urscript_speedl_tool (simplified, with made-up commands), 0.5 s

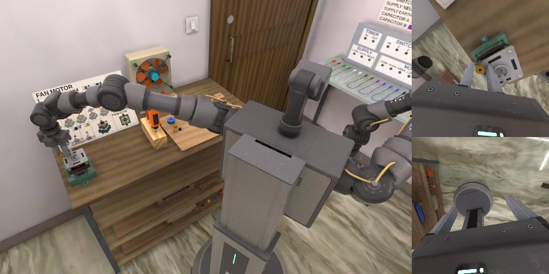R 580 848 727, 0 100 0, 81 0 -58, 110. L -594 818 776, 0 100 0, 99 0 -17, 28. Base. Camera 1762, 2 67 74, 100 -2 0

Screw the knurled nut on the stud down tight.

right: speedl(in_tool([0.000, 0.000, 0.000, 0.00, 0.00, 0.00]), a=5)
right: rq_move(0)
left: speedl(in_tool([-0.001, -0.001, 0.000, 0.00, 0.00, -1.62]), a=5)
left: rq_move(191)
set_base([0.000, 0.000, 0.000])
